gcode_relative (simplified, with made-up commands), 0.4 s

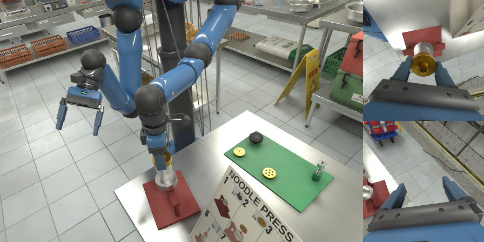R 481 -448 336, 68 -40 -62, -21 -91 35, 94. L 586 -222 229, 0 0 -100, 97 -22 0, 59. Base. Camera 1092 -249 780, -76 15 -63, 27 96 -9

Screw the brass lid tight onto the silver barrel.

T2 G91 G1 X0.1 Y0.9 Z-0.2 A0.0 B0.0 C-30.6 S72.2
